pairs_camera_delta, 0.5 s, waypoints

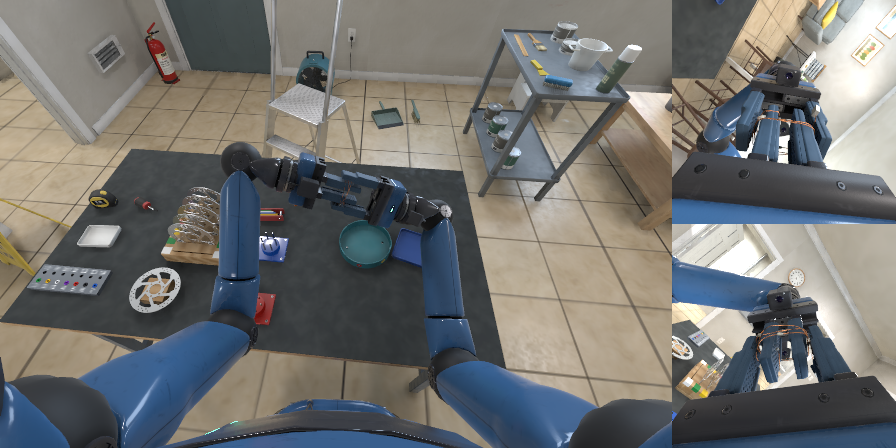R 12 -68 609, -94 -23 -25, 32 -84 -44, 57. L 33 -63 614, 94 23 26, 33 -84 -44, 16. Base. Camera 1642, 0 -59 -81

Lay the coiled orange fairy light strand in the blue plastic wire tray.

R: position x=+0 y=+0 z=+0 grip=-6 | L: grip=+1 | base forward=+0 left=+0 turn_left=+0.0
